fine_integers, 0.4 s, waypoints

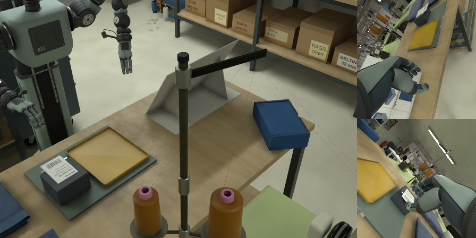R 518 -259 984, 53 12 -84, 81 22 54, 31, tips 13 17 104, 18 61 105, 4 61 105, -10 61 102. L 419 190 985, 0 1 -100, -85 53 0, 35, tips 13 -15 105, 18 -63 105, 3 -63 105, -10 -64 102. Base. Camera 1633 -582 1808, -59 52 -61, 67 74 -1
51816,-25921,98359,16550,21416,6127,3084,1260,1736,10413,1771,6091,10487,352,6069,10510,-1007,6121,10232,41880,18994,98460,-15169,27462,113,3527,1281,-1530,10466,1774,-6317,10536,340,-6318,10515,-1041,-6384,10220,0,0,0

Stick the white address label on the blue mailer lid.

58009,-29229,97961,17024,17838,8013,3071,1270,1697,10426,1768,6096,10546,351,6026,10466,-1010,6106,10230,41876,18985,98461,-15174,27470,96,3537,1296,-1490,10479,1781,-6313,10545,342,-6371,10527,-1044,-6437,10216,6,-7,-1
